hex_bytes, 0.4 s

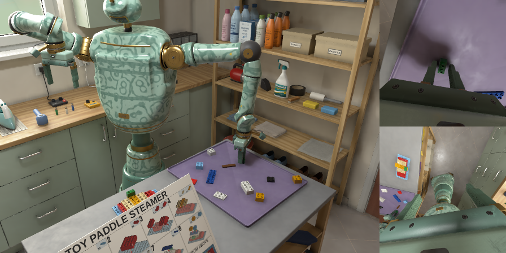R -487 393 1151, 0 100 0, -94 0 35, 110. L 236 812 1259, 0 100 0, -47 -1 -89, 30. Base. Camera 838, 0 45 89, 100 1 0

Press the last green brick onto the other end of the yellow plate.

800800800800800800000802805813800800800EE5800800800
